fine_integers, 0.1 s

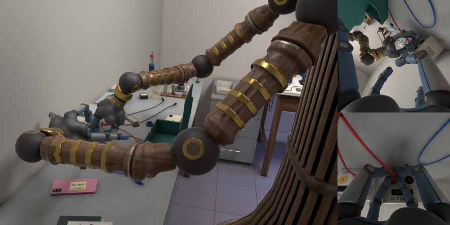R 767 -8 847, 49 1 -87, 61 71 35, 23, tips 0 -24 179, 26 0 178, 3 19 176, -16 -4 175. L 725 160 985, -11 -96 -24, 12 23 -97, 17, tips 0 18 163, 144 0 159, 0 -18 163, -140 0 163. Base. Camera 330 1024 1465, 13 -90 -42, -99 -16 5
76713,-819,84651,10107,24590,2754,2327,0,-2434,17882,2567,-13,17823,322,1853,17562,-1594,-417,17471,72530,16010,98538,-2484,-24549,19277,1722,0,1849,16295,14446,-6,15903,-41,-1833,16283,-13994,-1,16283,0,0,0

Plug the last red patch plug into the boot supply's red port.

77159,-1003,84738,10123,24592,2743,3558,0,-2538,17882,2423,-13,17906,-233,3097,17915,-3242,237,17928,72572,16013,98498,-2468,-24539,19273,1733,0,1855,16296,14589,-6,15766,-42,-1824,16299,-14551,-1,15720,11,-1,0
